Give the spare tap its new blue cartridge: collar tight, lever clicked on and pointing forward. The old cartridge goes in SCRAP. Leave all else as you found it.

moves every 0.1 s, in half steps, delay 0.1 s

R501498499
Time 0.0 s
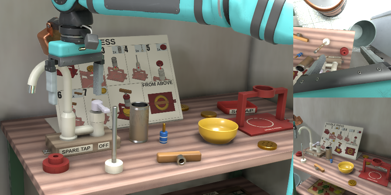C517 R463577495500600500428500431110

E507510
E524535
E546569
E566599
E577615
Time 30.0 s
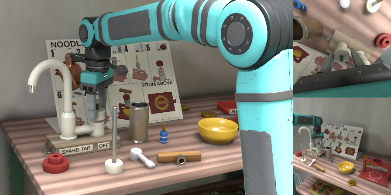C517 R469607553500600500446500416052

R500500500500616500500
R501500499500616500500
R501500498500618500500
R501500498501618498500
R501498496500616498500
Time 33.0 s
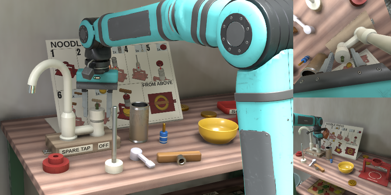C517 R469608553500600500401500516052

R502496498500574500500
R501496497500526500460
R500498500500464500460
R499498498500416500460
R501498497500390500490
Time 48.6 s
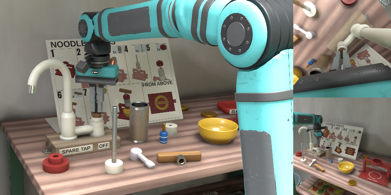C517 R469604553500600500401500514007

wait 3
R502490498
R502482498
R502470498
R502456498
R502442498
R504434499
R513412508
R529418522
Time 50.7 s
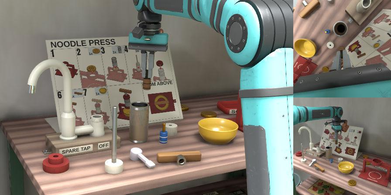C517 R506586583500600499401500516007

R598514569500502500500
R596512570
R597512571
R597512571
R599512570502502498500
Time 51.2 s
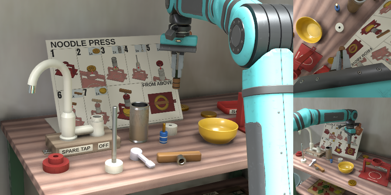C517 R529589601499600499401499517007

R599512570
R597514570
R598514570
R598516570
R597520568500502500500
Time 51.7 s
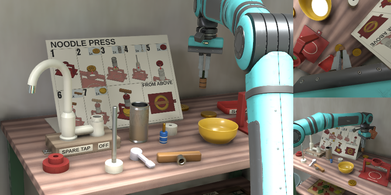C517 R553593618500600500402500518007

R595528568
R593534566
R585542561
R575546553
R554540539502502500500
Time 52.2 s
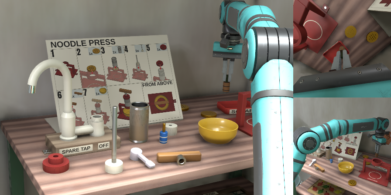C517 R576601635500600499402500518007

R537530524
R518514509
hold
hold
R500496498
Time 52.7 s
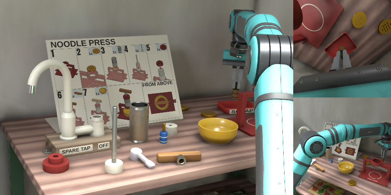C517 R584608641500600500402500519007

hold
R500500498
R500508498
R500522498
R499538496
R499544496
R499538496
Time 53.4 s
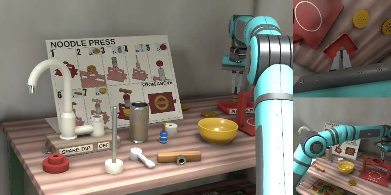C517 R584614641500600500402500519007

R502526498
R502516498
R500510498
hold
hold
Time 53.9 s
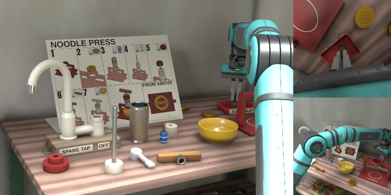C517 R584619641500600500402500519007

hold
R500500498500500500529
hold
hold
hold
R501492496
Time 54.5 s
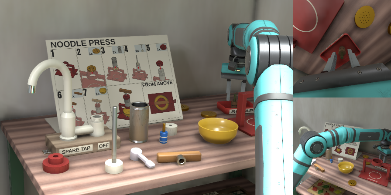C517 R584620641500600500402500519036

R501486496
R500476498
R500464498
R497454496
R491440487
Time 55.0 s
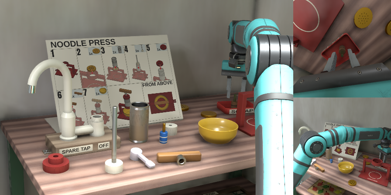C517 R584616641500600500402500519036

R480432473500498500500
R461440445
R440454420
R425474404500498500500
R420488399
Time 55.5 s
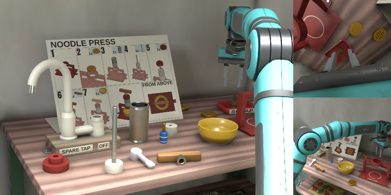C517 R577604632500600500402500518036

R420500399500498500500
R419500399500498500500
R417502401
R418502401500498500500
R416504401
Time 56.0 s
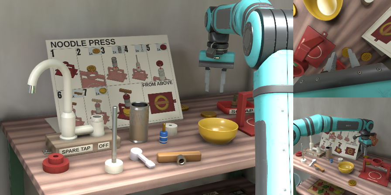C517 R558603609500600500401501517036

R416504399
R417504400500498502500
R419502400
R419502400
R418504400498498500500
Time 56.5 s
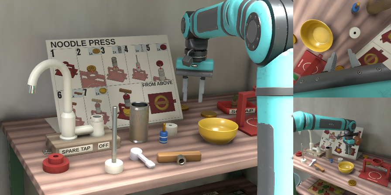C517 R538605585500600500401500515036

R420504405
R426504412
R443502432500498502500
R461500451
R480498475
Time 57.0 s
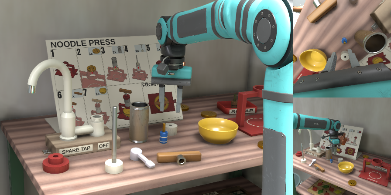C517 R520607564501600500401501514036

hold
hold
hold
R500506498
R499518496
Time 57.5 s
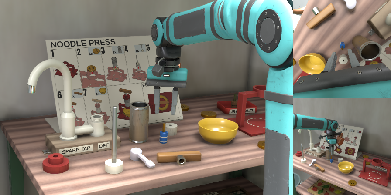C517 R517607561500600500401500514036

R499534496
R500542498
R500544500
R500540498
R500530498
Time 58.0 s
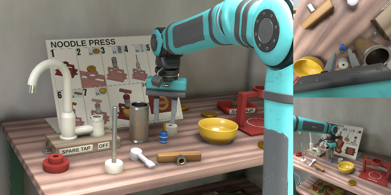C517 R517615561500600500401500514036

R499520496
hold
R500500498
hold
R500498498500500500464
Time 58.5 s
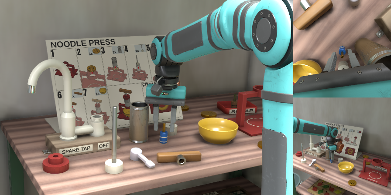C517 R517620561500600500401500514036

hold
hold
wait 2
R502496498
hold
hold
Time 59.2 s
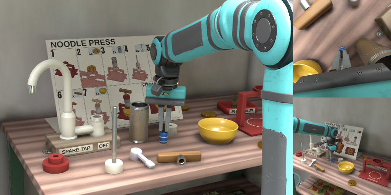C517 R517620561500600500401500514006

hold
R500486498
R499472496
R500452488
R498440474
R491428451
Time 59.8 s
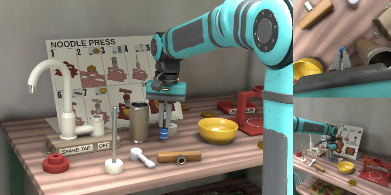C517 R517616561500600500401500514006

R480424430
R452428430
R424444444
R399462470
R385472488
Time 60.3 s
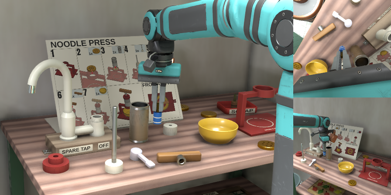C517 R509600548500600500401500514006

R379476505
R379480517
R384486526
R395494529
R418500523
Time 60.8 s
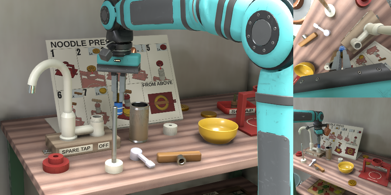C517 R482594549501600500401501514006

R446502516
R473500506
hold
hold
hold
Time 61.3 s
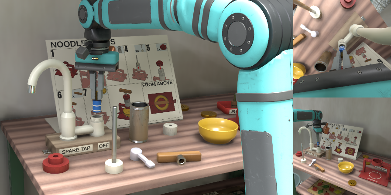C517 R469595553500600500401500514006

R502506500
R502514500
R502524500
R502528498
R502528498
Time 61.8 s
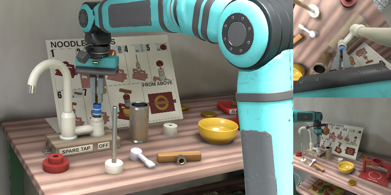C517 R469598553500600500401500514006

R500526498
R500526498
R502526498
R502524498
R502522498
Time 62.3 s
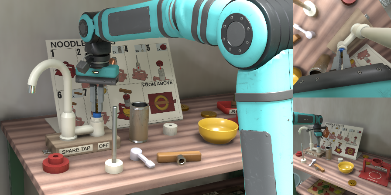C517 R469604553500600500401500514007

hold
R500522498
hold
hold
R502512498
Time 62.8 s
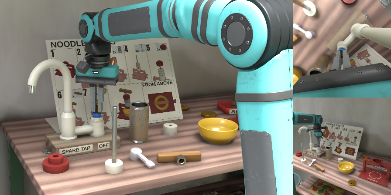C517 R469604553500600500401500514006

R502502498
R502500498
R502498498500500500529
hold
hold
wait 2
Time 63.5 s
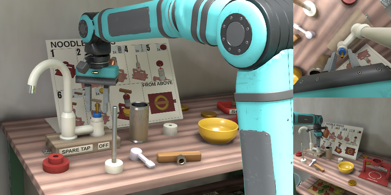C517 R469604553500600500401500514035

R500488498
R500478498
R500464498
R504456499
R512450511500498500500
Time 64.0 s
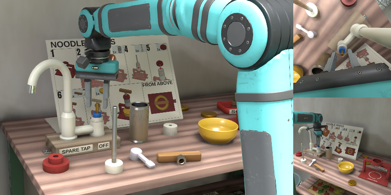C517 R469600553500600500401500514035

R526448527500494500528
R547458550500490500500
R565472569500488500500
R577492581500484500500
R581508582502480500500
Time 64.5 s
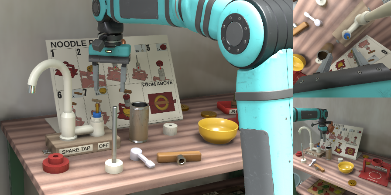C517 R479591564500600499400500507063

R584524577502478500500
R587534572500476498500
R589540562500472498500
R591546552502470500500
R595554533502468500500
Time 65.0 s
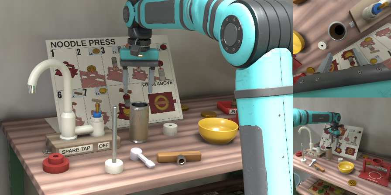C517 R499599582500600499401500486063

R595560513502466500500
R588560492500466498500
R575554477501468498500
R556540473501474498500
R535526477500480500500
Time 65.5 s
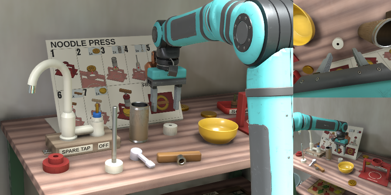C517 R520613583500600500408500460063

R517512486
hold
hold
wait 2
R499506497
R500516496
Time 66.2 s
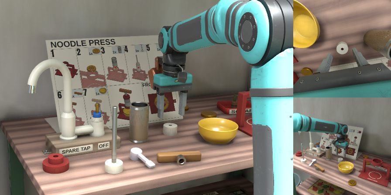C517 R523615581500600499411500455063

R500534496
R500546496
R501548498
R501538498
R501524498
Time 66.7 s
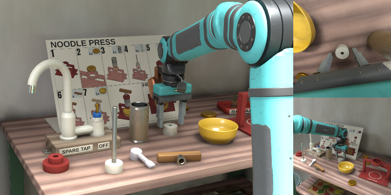C517 R523625581500600499411500455063

R499514497
R499506497
hold
hold
R501496498502500501460
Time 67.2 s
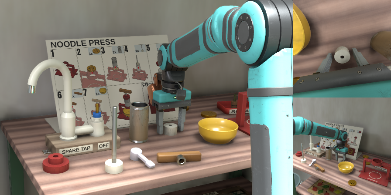C517 R523628580500600499411500455063

R501496498502500501460
R499496497500500500460
R499498497501500498460
R499498497501500498490
R501498498500500500490
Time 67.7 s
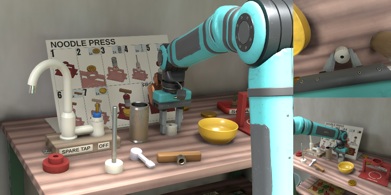C517 R523628580500600500411500455042

R501498498500500500490
hold
hold
hold
hold
R499486497
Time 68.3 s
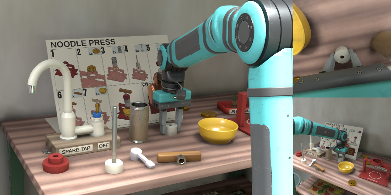C517 R523628581500600500411500455042

R499472497
R499452497500494500500
R501438498500488500500
R498416499500482500500
R491398500500480500500
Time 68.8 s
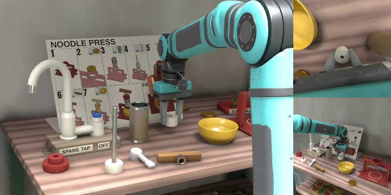C517 R523619581500600500413500450042

R475390492500478500500
R459394483500478500500
R439408472500478500500
R423424462500478500500
R409444454500480500500
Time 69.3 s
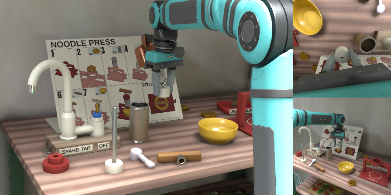C517 R512594577501600500425501434042

R402460448499482502500
R399480444499482501500
R400494442499484501500
R398506442500484500500
R400514442501486501500
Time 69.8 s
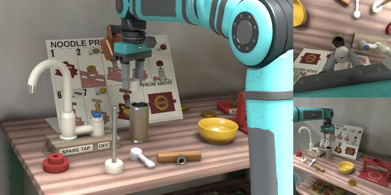C517 R491589565501600500434501425042

R407520445500486503500
R419520450500488503500
R438516462498492501500
R457512472500496500500
R477506485
